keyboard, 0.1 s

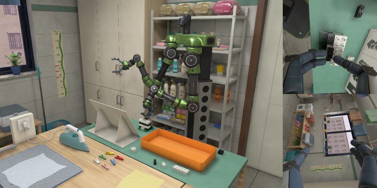R -268 375 2189, -100 0 0, 0 -100 0, 106, tips 0 -63 146, 12 61 147, -12 61 147. L 40 739 1770, -8 100 -4, -63 -8 -77, 15, tips 0 16 128, 12 -15 130, -12 -16 130. Base. Camera 840, 0 29 96, 100 0 0

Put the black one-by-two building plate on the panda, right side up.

R> x1
